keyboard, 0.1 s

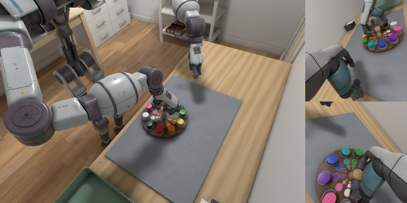R -10 769 586, -30 95 5, 93 31 -21, 21, tips 23 29 133, 26 87 135, 9 54 86. L 173 728 816, 0 100 0, -10 0 99, 28, tips 24 -25 133, 25 -91 135, 9 -55 92. Base. Camera 846, -6 76 65, 100 8 0

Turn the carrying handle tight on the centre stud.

R> d1 q10 thumb 1 0 0 middle 0 0 2
